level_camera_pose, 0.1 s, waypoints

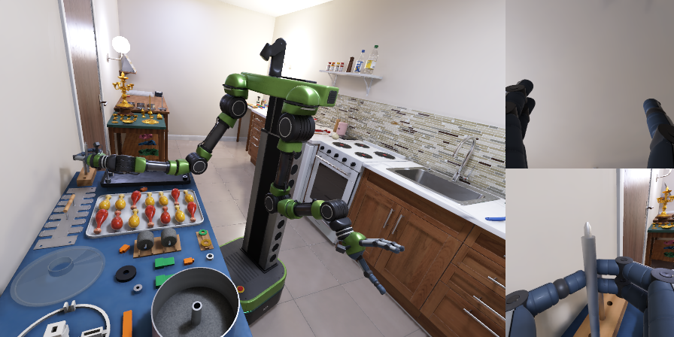R -751 475 1041, -84 0 54, 54 1 84, 5, tips 0 -10 128, 12 12 130, -12 11 130. L 464 462 490, 48 -8 -88, 4 100 -7, 126, tips 0 75 145, 12 -74 147, -12 -74 147. Base. Camera 652, 6 39 92, 99 -15 0
R312619510416500554554501584005t500500500i500500500m500500500 L616615373548492412504600493126t500500500i500500500m500500500 B500500500

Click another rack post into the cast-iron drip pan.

R338616519415501553553500585000t500509495i500492496m500491496
